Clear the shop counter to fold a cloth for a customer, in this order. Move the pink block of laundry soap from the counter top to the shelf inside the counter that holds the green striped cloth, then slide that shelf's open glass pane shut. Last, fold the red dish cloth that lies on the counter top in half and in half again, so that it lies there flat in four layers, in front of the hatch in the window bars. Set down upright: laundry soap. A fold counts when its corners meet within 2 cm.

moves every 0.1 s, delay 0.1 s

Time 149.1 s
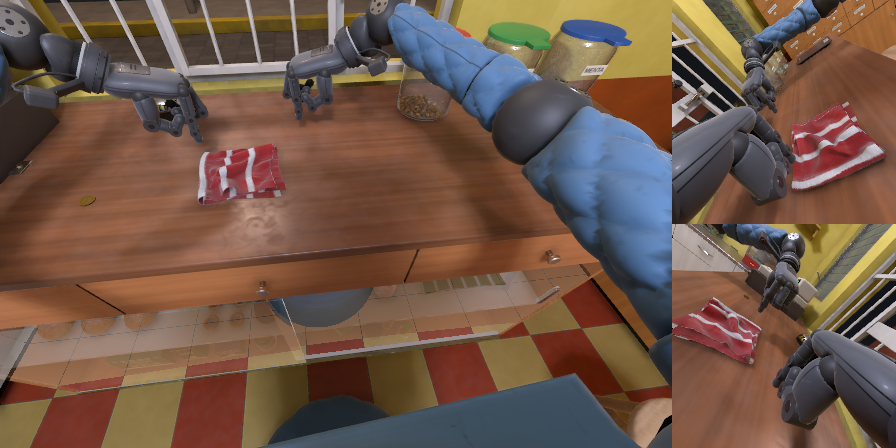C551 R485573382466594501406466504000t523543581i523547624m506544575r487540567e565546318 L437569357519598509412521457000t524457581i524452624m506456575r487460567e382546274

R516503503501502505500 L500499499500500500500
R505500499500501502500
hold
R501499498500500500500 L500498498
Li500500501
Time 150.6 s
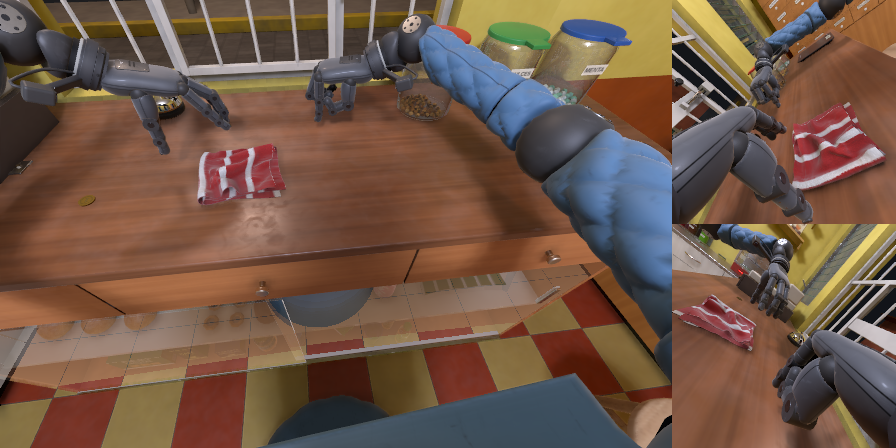C551 R491575384460591502409460506000t523543581i523547624m506544575r487540567e569549318 L436568357519598509412521456096t517513622i529397625m506394625r482395622e382546274

hold
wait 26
L502499499500499500500t500496501i500499500
L504499499499495500500t500488502i500505500m500506500r500506499
L507498500499491501500t500483501i499510500m500511499r501511499
L510498501498487501500t500486501i499512500m500511500r501511500
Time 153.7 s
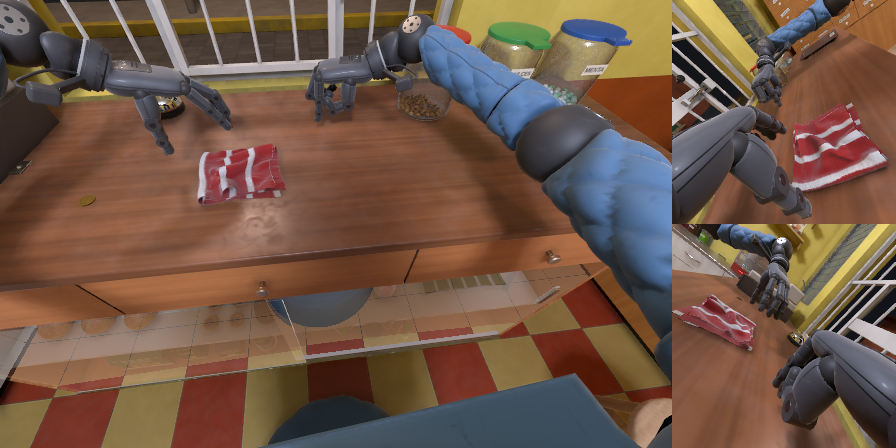C551 R491575384460591502409460506000t523543581i523547624m506544575r487540567e569549318 L438569357517598509416520450085t517502624i528403625m506399625r483400621e381545274

L512498501498484501500t500489500i499511500m500512500r501511500
L513499501498483501500t500488500i499512500m500512500r501512500
L513498502497483501500t500486500i499511500m500512500r501512500
L513498502497483501500t500487500i499511500m500512500r501512500
L514499501498483502500t500490500i499512500m500512500r501512500
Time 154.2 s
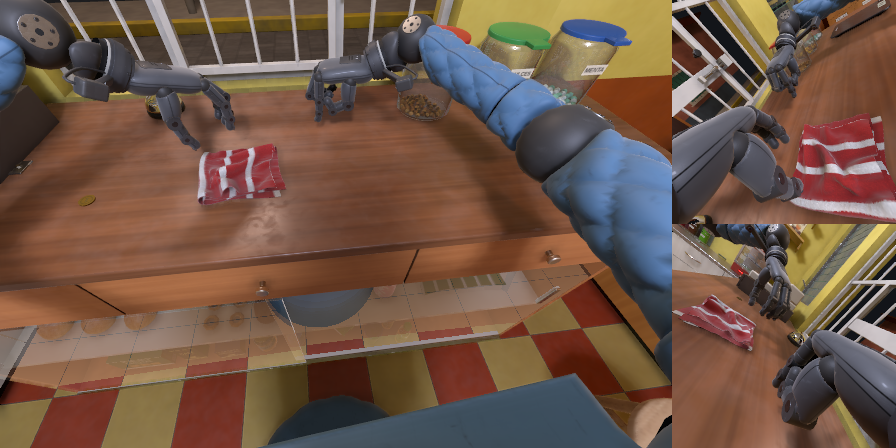C551 R491575384460591502409460506000t523543581i523547624m506544575r487540567e569549318 L444569358512599509435515426047t517483624i526421625m506418625r484418621e381542274

L513498501498482502500t500498500i500505500m500512500r501512500e506489506
L513498502497482501500t500498500i500505500m500505500r500505500e508489508
L513498502497483501500t500501500i500501500r500504500e511491510
L513499502497483501500t500494499i500506499m500500499
L512498501498483501500t500499500i500502500m500503500
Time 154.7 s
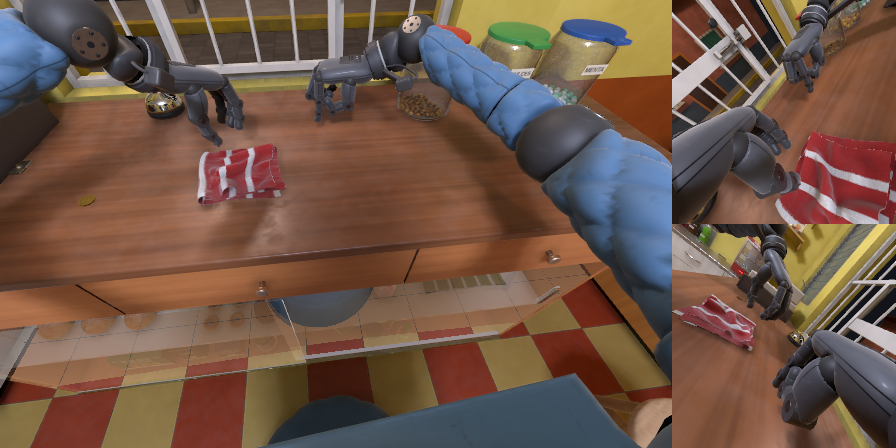C551 R491575384460591502409460506000t523543581i523547624m506544575r487540567e569549318 L451569360507600507462509408033t517478624i526429625m506427624r485429621e385537278

L513498501498483501500t500496499i500503499m500502500
L513499502498482501500t500490498i500505499m500504500
L513499502498482501500t500501500i500499500m500501500
L512498502497483502500t500503501
L512499502497483502500
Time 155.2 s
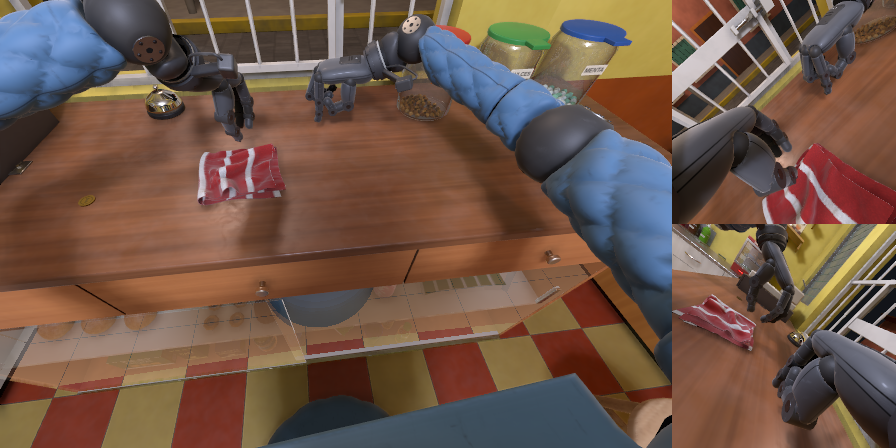C551 R491575384460591502409460506000t523543581i523547624m506544575r487540567e569549318 L457569361503600504494504400027t517474623i525432624m506430624r485430621e394533284

L515505502498483501500
L516512503498484501500e526499514
L514516503498487501500
L511516502499491501500
L506516500
